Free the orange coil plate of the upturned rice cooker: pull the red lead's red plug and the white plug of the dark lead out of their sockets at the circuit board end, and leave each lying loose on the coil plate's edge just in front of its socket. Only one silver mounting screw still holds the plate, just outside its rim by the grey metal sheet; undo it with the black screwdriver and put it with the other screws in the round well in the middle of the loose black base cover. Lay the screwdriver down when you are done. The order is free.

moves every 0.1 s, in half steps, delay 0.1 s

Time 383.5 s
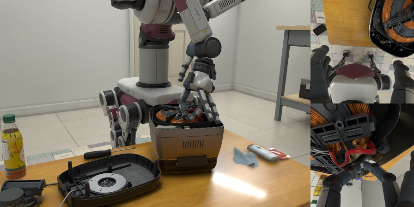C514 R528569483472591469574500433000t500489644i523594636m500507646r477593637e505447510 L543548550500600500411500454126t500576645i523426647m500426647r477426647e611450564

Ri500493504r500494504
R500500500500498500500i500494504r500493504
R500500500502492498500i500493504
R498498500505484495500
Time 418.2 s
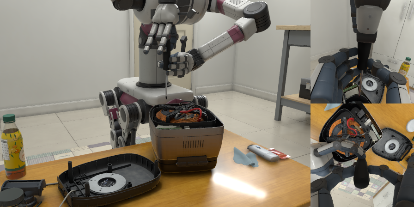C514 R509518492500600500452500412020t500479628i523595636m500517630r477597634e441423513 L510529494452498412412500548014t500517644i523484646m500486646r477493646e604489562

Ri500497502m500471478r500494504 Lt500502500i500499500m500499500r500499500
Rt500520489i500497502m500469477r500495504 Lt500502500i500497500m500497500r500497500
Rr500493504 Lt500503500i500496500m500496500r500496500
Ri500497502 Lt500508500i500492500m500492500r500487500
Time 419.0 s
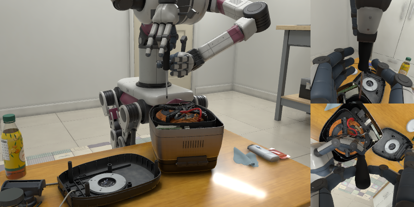C514 R510518493500600500452500412018t500481628i523588641m500516631r477583643e441423513 L510529494452498412412500548040t500531644i523473647m500474646r477474646e604489562

Rt500509496m500482490r500493503 L503500506m500499500
Ri500499501m500483490 L507500515t500498500
Ri500498501 L516500530
L528500548
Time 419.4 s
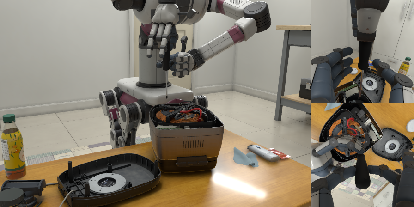C514 R510518493500600500452500412018t500480629i523585642m500516631r477576646e441423513 L511529496452498412412500548040t500530645i523472647m500473646r477472646e606489563

Rt500509496i500501499r500501500 L540502568
Ri500500499r500501499 L546502581
L546502581
Ri500497501 L541500574
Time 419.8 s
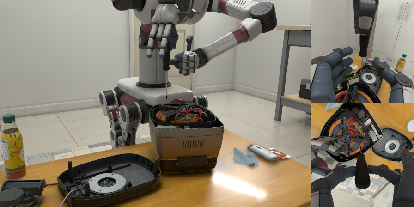C514 R509518493500600500452500412018t500480629i523584643m500516631r477577646e441423513 L518530509452499412412500548040t500530645i523472647m500473646r477472646e614489567

Ri500495502r500501500 L532502559
L522502541
L512500522
hold
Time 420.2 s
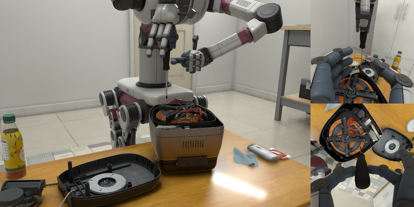C514 R510518493500600500452500412018t500480629i523579644m500516631r477578645e441423513 L526530522452499412412500548040t500530645i523472647m500473646r477472646e622490572

hold
hold
R498504498500508500500e493512495
R497508496500518502500e486522491
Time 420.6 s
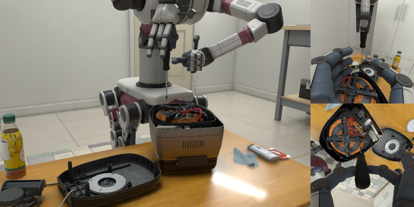C514 R510518493500600500452500412018t500480629i523578645m500516631r477577645e441424513 L526530523452498412412500548040t500530645i523472647m500473646r477472646e622489572

R494516491500534502500e487532486
R493522487498548502500e489538484
R491528485497560505500m500481488e486550480 Le498502500
R489528484497566505500t500512494m500478485e484558481
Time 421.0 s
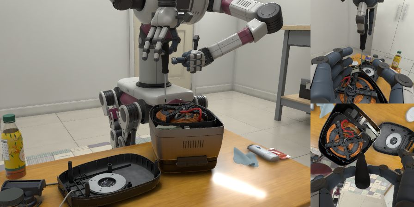C514 R508522490498600500429499429018t500480629i523578645m500516631r477577645e439432509 L526530523452499412412500548040t500530645i523472647m500473646r477472646e622489572

R489530486498566502500t500514493m500476483e489546486
R491534487498562502500t500516492m500473480e500526490
R495534493498554502500t500518490m500471477e509512492
R497536496498546502500t500519488m500469474e511512492
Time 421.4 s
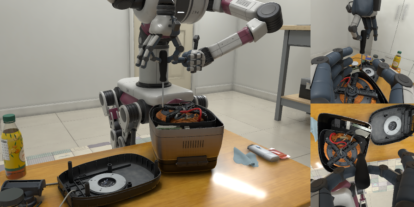C514 R506528488496600500405496469018t500480629i523578645m500516631r477577645e438439506 L526530523452498412412500548040t500530645i523472647m500473646r477472646e622489573

R500534498500540500500
R500534500500536500500t500519489
R500530502500530500500e518492497
R500520502500522500500e539458503
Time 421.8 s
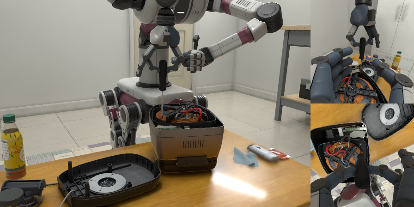C514 R506536487495600501400495497018t500480629i523578645m500516631r477577645e441440505 L526530523452498412412500548040t500530645i523472647m500473646r477472646e622489573

R498508500t500516491i500498501m500472479r500499500e536450507
R500500498498504500500t500513494i500495502m500477484r500496501e515474505
Rt500509496i500495502m500482488r500496502e504494501
R500500500t500508497i500498501m500483489r500499501
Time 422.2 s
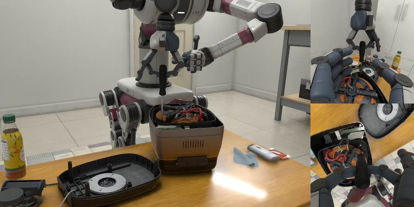C514 R506538487495600501400495505018t500480629i523575646m500516631r477575646e446434506 L526530523452498412412500548040t500530645i523472647m500473646r477472646e622489572

Ri500501500r500501500
hold
Ri500502499r500502499
R498506500500500498500
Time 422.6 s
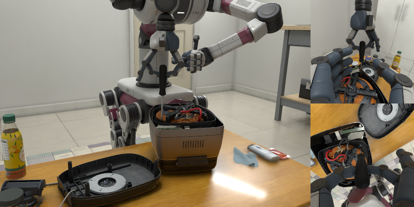C514 R506538487495600501400495505018t500480629i523575646m500516631r477575646e446434506 L526530523452498412412500548040t500530645i523472647m500473646r477472646e622489572

R494516501499500496500
R492522502
R496522501
R500520500
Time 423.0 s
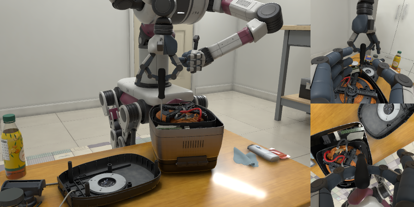C514 R505542488497600500400497505018t500480629i523576645m500516630r477577646e445436505 L526530523452498412412500548040t500530645i523472647m500473646r477472646e622489572

R500518500t500510496i500501500m500481488r500501499
R498516500500500500500t500512495m500479486
R498508500t500514494m500477485
Rt500516493m500474483
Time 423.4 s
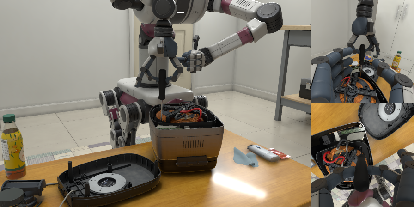C514 R505542488497600500400497505018t500480628i523578645m500515629r477577645e446436505 L526530523452498412412500548040t500530645i523472647m500473646r477472646e622489573

Rt500518491m500472480
R498508500500476500500t500520489m500470477
R500508498500434500500
R500506498500404500500
R502502498500394500500
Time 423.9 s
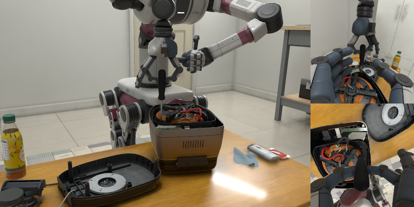C514 R505543487498600499403498474017t500480629i523577645m500516629r477577645e445437505 L526530523452498412412500548040t500530645i523472647m500473646r477472646e622489572

R500504500500390500500
R502506500500390500500
R502506500500392500500
R500506500498392500500
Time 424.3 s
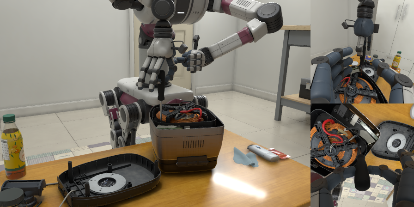C514 R506543487499600498450498413017t500480628i523577645m500516630r477577645e444438505 L526530523452498412412500548040t500530645i523472647m500473646r477472646e622489572

R500508500498390500500
R500508502498390500500
R500508502500392500500
R498508500500392502500
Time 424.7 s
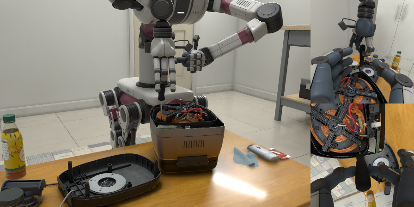C514 R506543487502600497517497402018t500480628i523577645m500516630r477577645e443438505 L526530523452498412412500548040t500530645i523472647m500473646r477472646e622489572

R498508500498392500500
R498508502498390500500
R498508502498390500500
R498508500500392500500
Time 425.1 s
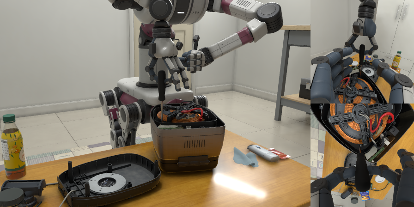C514 R506543488503600499582497443017t500480628i523577645m500516629r477577645e441439505 L526530523452498412412500548040t500530645i523472647m500473646r477472646e622489572

R498506500500392500500
R498506502500390500500
R496508503498390500500
R496508501498392500500
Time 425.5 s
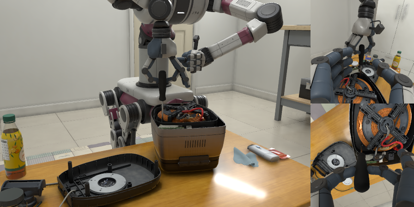C514 R506543488504600501598496518017t500480628i523577645m500516629r477577645e440441505 L526530523452498412412500548040t500530645i523472647m500473646r477472646e622489572

R496508501500392502500
R496508501500392502500
R496508499500390502500
R496508499498390502500
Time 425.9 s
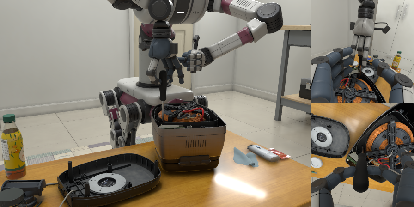C514 R506543489503600503556496583017t500480628i523577645m500516629r477577645e440442505 L526530523452498412412500548040t500530645i523472647m500473646r477472646e622489572

R498502498498392500500
R498504500498392500500
R498506498500392500500
R500508498500392500500
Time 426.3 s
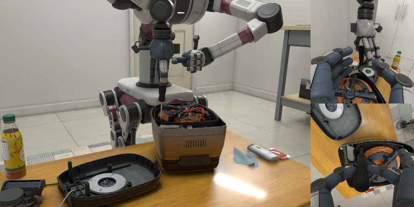C514 R505544488499600503470497595017t500480628i523577645m500516629r477577645e441443504 L526530523452498412412500548040t500530645i523472647m500473646r477472646e622489572

R498508498500392500500
R498508498500392500500
R498510498500416502500
R500508500500458502500
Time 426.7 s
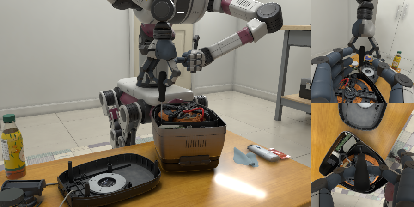C514 R505544488498600502412497548017t500480628i523577645m500516629r477577645e441443504 L526530523452498412412500548040t500530645i523472647m500473646r477472646e622489573

R498508500500488500500
hold
hold
R500476500
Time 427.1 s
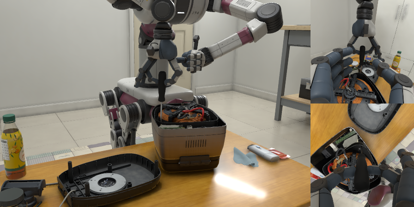C514 R505544488498600501407497538017t500480628i523577645m500516629r477577645e441443504 L526530523452498412412500548040t500530645i523472647m500473646r477472646e622489572

R500456500500508500500
R500462500498544500500t500518491m500471478
R501486504498584502500t500514493i500497501m500475483r500497501e503486504
R502500502500604502500t500511495i500496502m500480487r500495502e506490501
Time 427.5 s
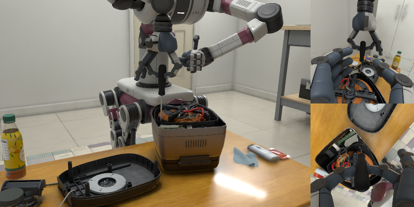C514 R505538488498600501418497557017t500481629i523577645m500516630r477577645e440439506 L526530523452498412412500548040t500530645i523472647m500473646r477472646e622489572

R500500502500608500500i500498501m500479486r500498501
R500498502500610500500t500513493m500476483r500501500
R500500502500608500500t500515492i500502499m500474481e505488503
R502502502500608500500t500517490m500472478r500502499
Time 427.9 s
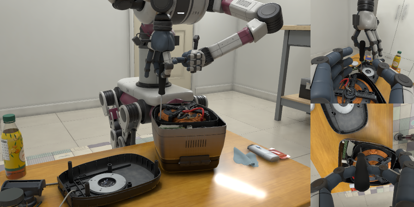C514 R505538488499600503483497598017t500480629i523575647m500515630r477576646e441437506 L526530523452498412412500548040t500530645i523472647m500473646r477472646e622489572

R502500500500608500500t500519489i500502499m500470476e505488503
R502500500500608500500
R502500500500608500500r500501500
R502500502500608498500e507482505
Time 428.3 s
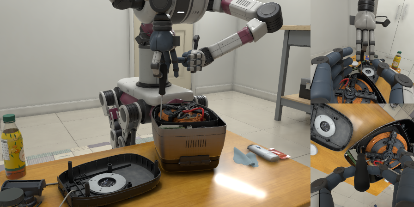C514 R505538488501600502558498582017t500480629i523577646m500515630r477577645e443433507 L526530523452498412412500548040t500530645i523472647m500473646r477472646e621489573

R502500500500608498500
R502500500500608500500
R502498500500608500500e522476506
R500500500500608500500
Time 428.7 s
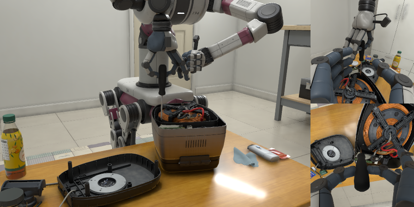C514 R506538488502600500599497516017t500480629i523577646m500515630r477578645e447429508 L526530523452498412412500548040t500530645i523472647m500473646r477472646e622489572

R502502498500608500500e522476506
R502500498500608500500
R500498498500608500500
R500500498500608500500
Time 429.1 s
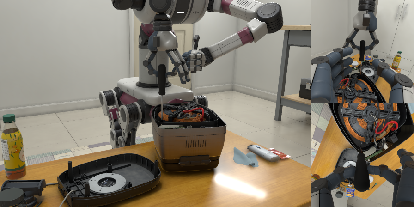C514 R506538488502600498586497449017t500480629i523577646m500515630r477578645e451425509 L526530523452498412412500548040t500530645i523472647m500473646r477472646e622489573

R500500498500608500500e541474510
R500500498500608498500
R500500500500608498500 L500500500
R500498500500606500500e550474515
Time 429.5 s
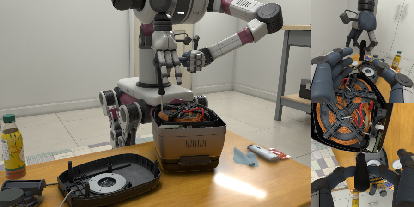C514 R506538487501600497514497401017t500480629i523577646m500515630r477578645e463417513 L526530523452498412412500548040t500530645i523472647m500473646r477472646e622490572

R498498500500606500500
R498500498500608500500e539486511
R498502498500608500500e524494506
R498500500500608500500e513500502
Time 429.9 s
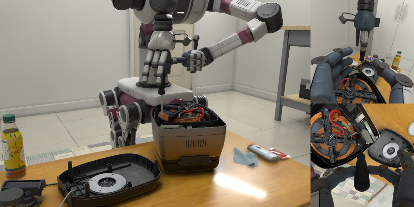C514 R506538487498600498440497420017t500480629i523577646m500515630r477578645e471414515 L526530523452498412412500548040t500530645i523472647m500473646r477472646e622489572

R498500502500608500500e511498502
R498498502500608500500e509498502
R498500502500600500500e513500502
R500500500500562500500
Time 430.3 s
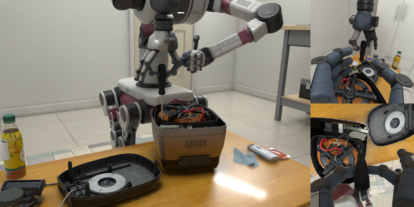C514 R505538488497600500401497487017t500480629i523577646m500515630r477578645e473413516 L526530523452498412412500548040t500530645i523472647m500473646r477472646e622489573

R500500500500524500500
Rt500518490m500471478e498502498
Rt500515492i500498501m500475483r500497501
Rt500511494i500496502m500480487r500495502
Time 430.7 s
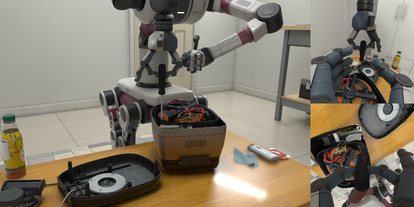C514 R505538488497600500400497506017t500480629i523577646m500515630r477578645e473413516 L526530523452498412412500548040t500530645i523472647m500473646r477472646e622489572

R500498500t500508496i500497501m500484490r500496501
Ri500499500r500499500
Ri500502499r500502499
R504502501
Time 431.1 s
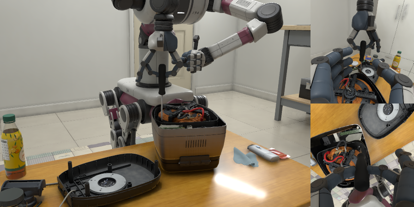C514 R505538488497600500400497506017t500480629i523574647m500515630r477574646e473413516 L526530523452498412412500548040t500530645i523472647m500473646r477472646e622489572

R507504505502500502500
R509506506504500501500i500502499r500502499
R509508504504500501500
R507510503
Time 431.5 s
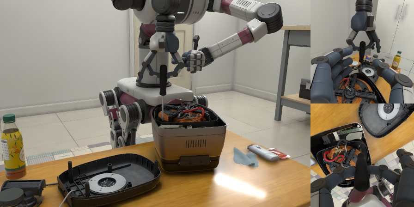C514 R507539488496600502400496506017t500480629i523576646m500515630r477576645e474415515 L526530523452498412412500548040t500530645i523472647m500473646r477472646e622489572

R505508503502500500500
R502506502
hold
hold
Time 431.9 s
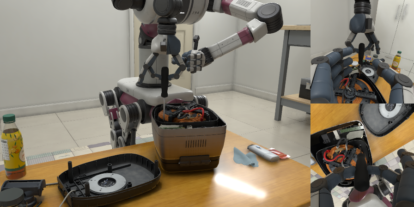C514 R507541489496600503400496505017t500480629i523577645m500515630r477577645e475416514 L526530523452498412412500548040t500530645i523472647m500473646r477472646e622489572

hold
R500502500
R500508502
R500514502
R500514500
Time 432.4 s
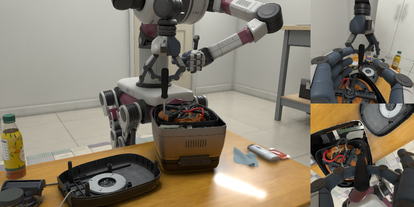C514 R507542489496600503400496506017t500480629i523577645m500515630r477577645e476417514 L526530523452498412412500548040t500530645i523472647m500473646r477472646e622489572

R502512500
R500512500t500511495m500481489r500501500
R500510500502500500500t500513494m500479487
R498508500t500515494m500476485
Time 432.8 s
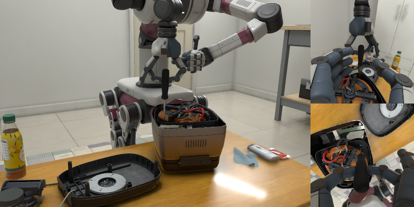C514 R508543489497600503400497505018t500480628i523577645m500515629r477578645e476417513 L526530523452498412412500548040t500530645i523472647m500473646r477472646e622489573

Rt500517492m500474482
Rt500519490m500471479
R500508500500474500500t500520490m500470478
R500508500500432500500
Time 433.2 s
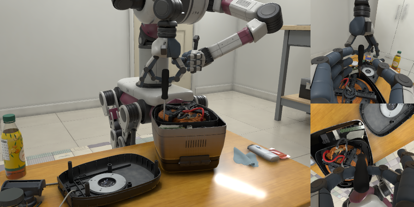C514 R508543489497600503400497499018t500480628i523577645m500515629r477578645e475418513 L526530523452498412412500548040t500530645i523472647m500473646r477472646e622489572

R500508500500400500500
R500508498500388500500
R500508498500386500500
R500506500500386500500
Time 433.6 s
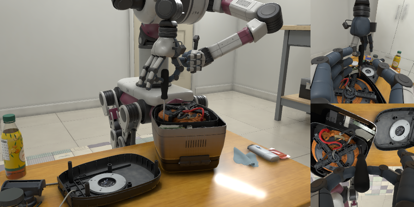C514 R508543489496600500422497438017t500480628i523577645m500516629r477578645e472419512 L526530523452498412412500548040t500530645i523472647m500473646r477472646e622489572

R500506500500410500500
R500506500500454500500
R498508500500486502500
hold
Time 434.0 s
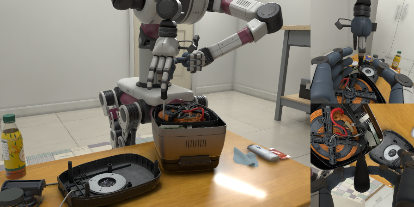C514 R508543489496600498462497407017t500480628i523577645m500516629r477578645e467421510 L526530523452498412412500548040t500530645i523472647m500473646r477472646e622489572

hold
R500498500
R500494500
R500496498500500498500
Rt500516491i500499500m500473480r500498501
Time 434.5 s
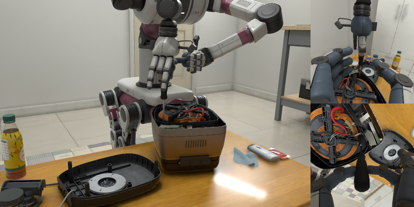C514 R508542489496600499462497407017t500481629i523577645m500516630r477578645e467420511 L526530523452498412412500548040t500530645i523472647m500473646r477472646e622489572

Rt500513494i500496502m500477485r500495502
Rt500509496i500496502m500482489r500495502
Rt500508496i500498501m500483490r500498501
Ri500501499r500501499
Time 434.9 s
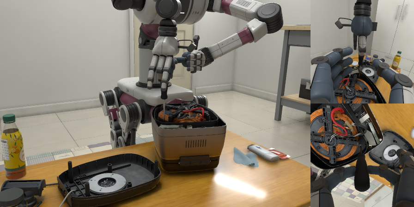C514 R508542489496600498462497407017t500480629i523574647m500515630r477574647e467420511 L526530523452498412412500548040t500530645i523472647m500473646r477472646e622489572

hold
R500504500i500503499r500503499
R502508500
R502512500
R500514502t500511495m500481488
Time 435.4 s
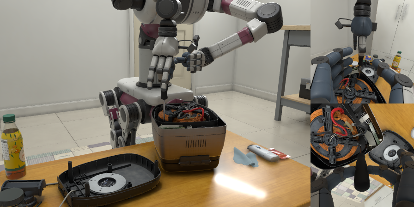C514 R508542488496600498462497407017t500480629i523577646m500515630r477577645e467421510 L526530523452498412412500548040t500530645i523472647m500473646r477472646e622489572

R498514502500500502500t500513494i500501500m500479486
R498510500t500515493m500476484
Rt500517492m500474482
Rt500519490m500471479
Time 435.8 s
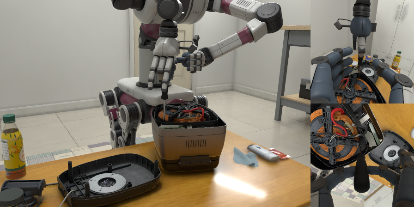C514 R509543489496600498463497407018t500480628i523578645m500515629r477577645e468421510 L526530523452498412412500548040t500530645i523472647m500473646r477472646e622489573

R498508500500476500500t500520490i500500499m500470478
R498508502500432500500
R498510502500398502500m500470477
R498508502500386502500
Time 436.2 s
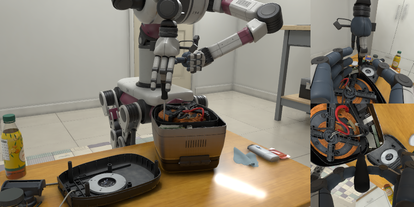C514 R509543489497600497493497400017t500480628i523578645m500515629r477577645e465422509 L526530523452498412412500548040t500530645i523472647m500473646r477472646e622489572

R500508502500384500500
R498510502500386500500
R498510502498386500500
R498508500498384500500
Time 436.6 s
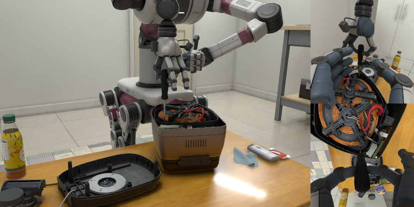C514 R509543489500600495568497427017t500480628i523578645m500516629r477577645e458425508 L526530523452498412412500548040t500530645i523472647m500473646r477472646e622489572

R498508500500408500500
R498508500500452500500
hold
hold
